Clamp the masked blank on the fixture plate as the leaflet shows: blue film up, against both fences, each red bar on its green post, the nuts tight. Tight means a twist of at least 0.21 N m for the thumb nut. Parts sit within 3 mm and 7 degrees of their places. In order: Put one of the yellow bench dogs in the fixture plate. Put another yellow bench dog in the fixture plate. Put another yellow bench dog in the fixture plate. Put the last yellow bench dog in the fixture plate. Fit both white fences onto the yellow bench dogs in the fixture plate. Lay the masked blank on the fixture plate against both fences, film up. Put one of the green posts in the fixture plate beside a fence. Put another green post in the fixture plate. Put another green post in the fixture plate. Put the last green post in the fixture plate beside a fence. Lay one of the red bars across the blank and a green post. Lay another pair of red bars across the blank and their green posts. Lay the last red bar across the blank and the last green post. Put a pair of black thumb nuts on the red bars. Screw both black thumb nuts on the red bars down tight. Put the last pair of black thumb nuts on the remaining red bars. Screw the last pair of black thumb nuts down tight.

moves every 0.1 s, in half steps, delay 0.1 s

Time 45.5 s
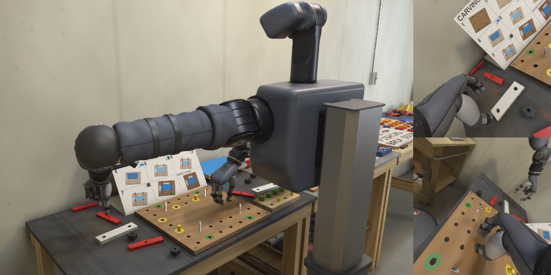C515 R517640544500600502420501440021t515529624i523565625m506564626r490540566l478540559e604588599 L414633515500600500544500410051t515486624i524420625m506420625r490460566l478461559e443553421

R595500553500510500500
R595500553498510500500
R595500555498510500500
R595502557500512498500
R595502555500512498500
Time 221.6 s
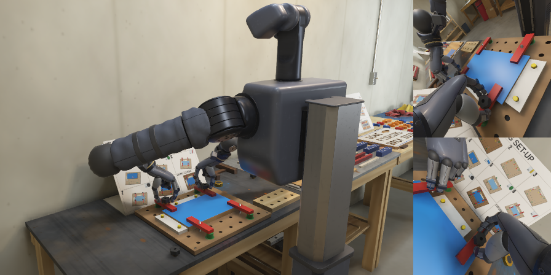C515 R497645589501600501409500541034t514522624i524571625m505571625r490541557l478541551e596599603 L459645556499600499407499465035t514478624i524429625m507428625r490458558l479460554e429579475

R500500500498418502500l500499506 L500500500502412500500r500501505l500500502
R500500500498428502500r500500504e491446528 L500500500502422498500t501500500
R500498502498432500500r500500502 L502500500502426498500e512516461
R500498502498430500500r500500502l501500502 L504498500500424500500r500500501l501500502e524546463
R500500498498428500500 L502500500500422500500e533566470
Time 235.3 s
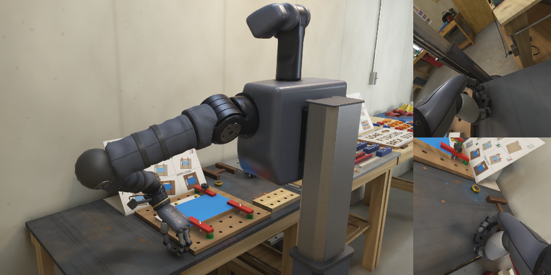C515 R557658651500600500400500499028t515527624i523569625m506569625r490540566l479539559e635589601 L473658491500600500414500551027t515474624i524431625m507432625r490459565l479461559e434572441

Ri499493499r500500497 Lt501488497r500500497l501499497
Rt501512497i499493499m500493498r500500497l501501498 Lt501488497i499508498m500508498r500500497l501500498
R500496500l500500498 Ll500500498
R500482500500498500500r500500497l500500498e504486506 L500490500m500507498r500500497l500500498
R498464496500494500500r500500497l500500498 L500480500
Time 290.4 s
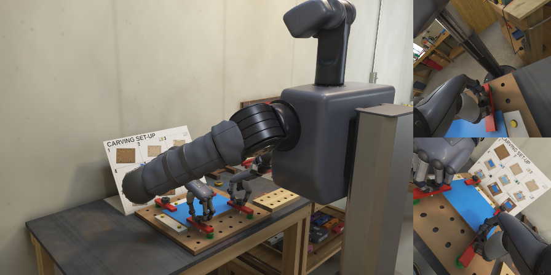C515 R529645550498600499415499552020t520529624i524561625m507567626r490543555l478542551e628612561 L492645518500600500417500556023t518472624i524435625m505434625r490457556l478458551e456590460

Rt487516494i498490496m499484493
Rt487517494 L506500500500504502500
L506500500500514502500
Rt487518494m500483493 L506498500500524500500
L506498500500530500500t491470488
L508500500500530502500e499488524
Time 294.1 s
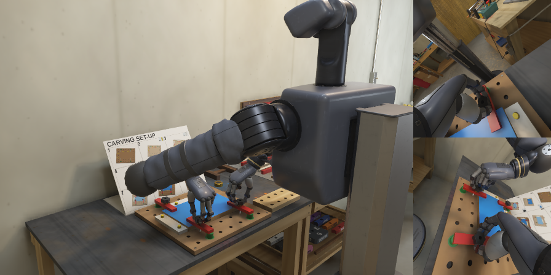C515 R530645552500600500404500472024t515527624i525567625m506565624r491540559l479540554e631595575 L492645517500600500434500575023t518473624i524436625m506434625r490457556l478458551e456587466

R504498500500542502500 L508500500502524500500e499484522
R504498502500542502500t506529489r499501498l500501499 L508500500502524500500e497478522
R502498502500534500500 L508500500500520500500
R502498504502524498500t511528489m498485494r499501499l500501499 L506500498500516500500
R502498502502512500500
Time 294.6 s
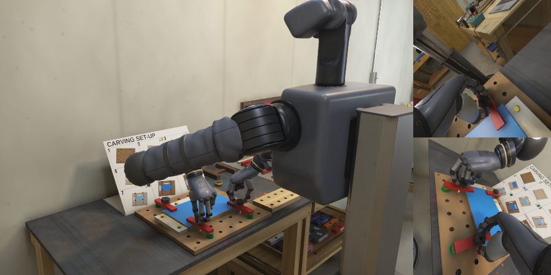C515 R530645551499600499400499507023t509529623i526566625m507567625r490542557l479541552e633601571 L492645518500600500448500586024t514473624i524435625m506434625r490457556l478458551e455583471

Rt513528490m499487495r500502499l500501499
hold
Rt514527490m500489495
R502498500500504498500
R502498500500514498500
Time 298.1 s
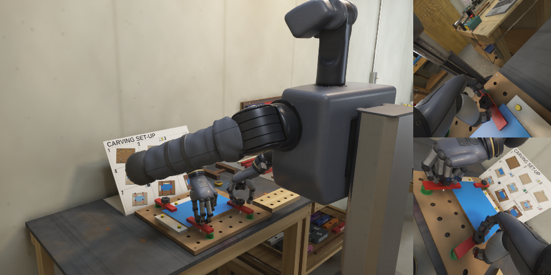C515 R531645552499600500406499533040t515520624i524574625m506574625r490541564l478540558e632607566 L493645518500600500452500588040t515481624i524426625m506426625r490460565l478461557e455583471

R500472498r500499501 L500474500e490472507
R500454502500498500500r500500501l500499501 L498458498500502500500e486462505
R502438504500496500500t500499500i500501500m500501500 L496446496500504500500t500501500i499499500m500499500e484450507
R511428519500492500500t500490500i500509500m500509500 L483440485500508500500t500509500i499490500m500490500e478440491
R524426539500490498500t500489500i500511500m500511500 L464442468500510500500t500511500i500488500m500489500e472436471
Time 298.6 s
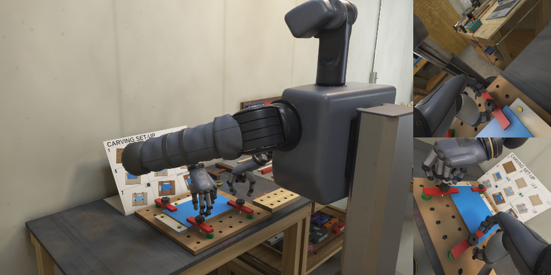C515 R531635552499600500405499532040t515519624i524574625m506575625r490540566l479539560e630604569 L492636517500600500453500588040t515481624i524426625m506426625r490460566l479461560e452575472

R533442558500488500500t500491500 L448458453500512500500m500491500e474450453
R542466574500486500500 L437478445498512500500e477466441
R544486578498488500500 L437494445498512500500e481466443
R540494572498490500500 L446502453500510500500e487476451
R531502554500492500500 L460510466500508500500e492488462
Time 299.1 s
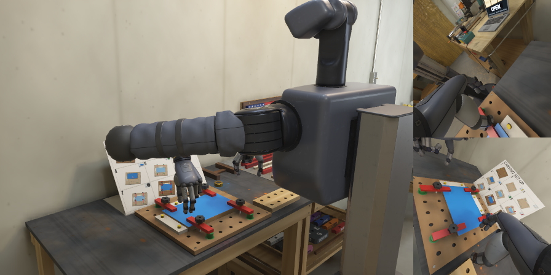C515 R540622568499600500402499521062t515508624i524585625m506585625r490540566l479539560e642590576 L479627505500600500463500593062t515492624i524414625m506415625r490460566l479461560e446562459

R520508537500494500500 L475518477498506500500
R511510519 L485514489498504500500
R505504510
L500502500
hold
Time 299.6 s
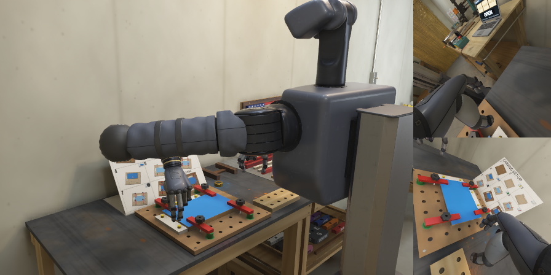C515 R545624577500600499401500516062t515508624i524585625m506585625r490540566l479539560e649586576 L472630499500600500468500595062t515492624i524414625m506414625r490460566l479461560e445561454

hold
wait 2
R498502500
hold
hold
R500500500
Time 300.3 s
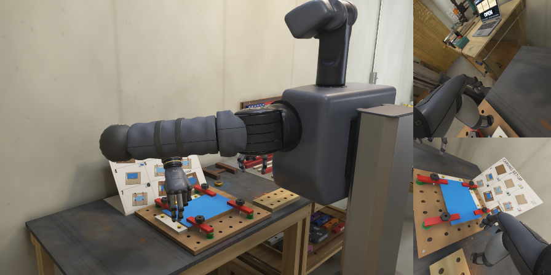C515 R545624577499600500401500516062t515508624i524585625m506585625r490540566l479539560e649587576 L472630499500600500468500595062t515492624i524414625m506414625r490460566l479461560e445561454

hold
hold
hold
hold
hold
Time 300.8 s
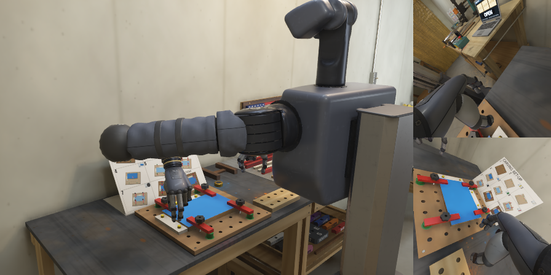C515 R545624577499600500401500516062t515508624i524585625m506585625r490540566l479539560e649587576 L472630499500600500468500595062t515492624i524414625m506414625r490460566l479461560e445561454

hold
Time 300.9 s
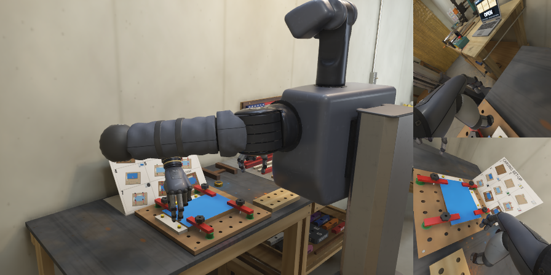C515 R545624577499600500401500516062t515508624i524585625m506585625r490540566l479539560e649587576 L472630499500600500468500595062t515492624i524414625m506414625r490460566l479461560e445561454

R500500500
done
